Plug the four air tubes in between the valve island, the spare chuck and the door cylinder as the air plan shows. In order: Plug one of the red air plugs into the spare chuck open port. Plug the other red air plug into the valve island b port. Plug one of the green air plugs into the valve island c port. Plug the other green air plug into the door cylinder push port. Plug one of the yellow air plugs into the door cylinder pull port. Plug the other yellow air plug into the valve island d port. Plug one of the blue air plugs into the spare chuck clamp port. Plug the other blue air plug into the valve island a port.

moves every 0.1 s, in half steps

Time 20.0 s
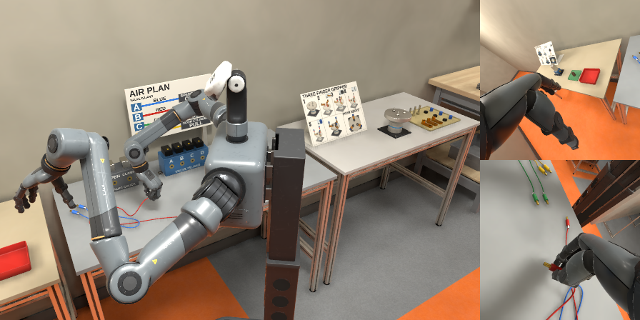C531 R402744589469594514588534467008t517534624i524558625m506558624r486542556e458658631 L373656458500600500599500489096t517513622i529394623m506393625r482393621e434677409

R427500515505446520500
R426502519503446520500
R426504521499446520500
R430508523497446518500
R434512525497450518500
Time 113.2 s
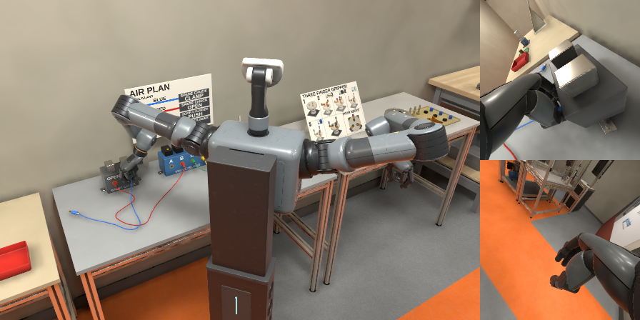C531 R647702551503600505577500436030t517523623i526570624m506570624r487540566e627623483 L370751625497600504581500558013t517467623i525437625m506437624r486457557e398641576

L502486494t500506500i500497500r500501505
L503472484t500504500m500498500r500503507
R502500498 L496460468500496500500r500502507
L482454449500490500500m500501500r500501505
L461460429500480500500
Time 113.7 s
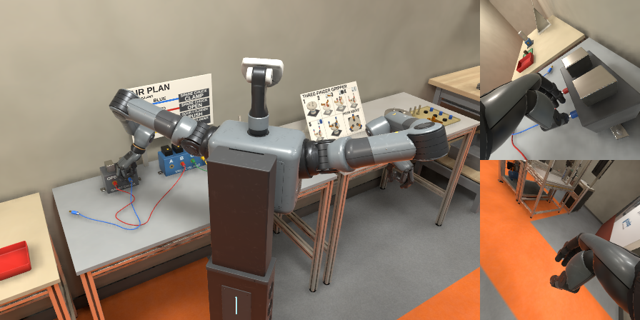C531 R647702551503600505577500436030t517523623i526570624m506570624r487540566e627623483 L369743619497600504579500561021t517472623i525434625m506434624r487460565e399633571

L442468418500472500500r500500502
L426482412500466498500
L416494414500464498500
L412506417498464500500
L411514423498466500500
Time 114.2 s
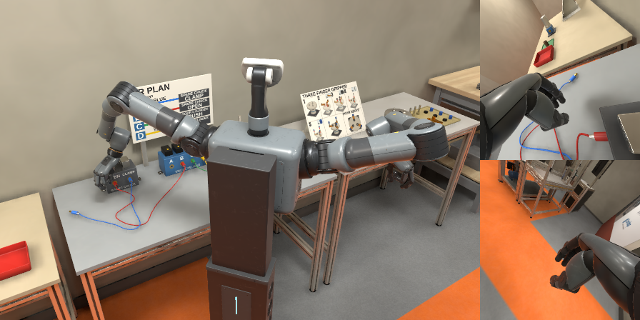C531 R647702551503600505577500436030t517523623i526570624m506570624r487540566e627623483 L350739596496600503557500582021t517472623i525434625m506435624r487460567e400626566

R500500502 L415524430500466500500
L418532436502468502500
L431538451500472502500
L446540468500478500500
L463536481500486500500
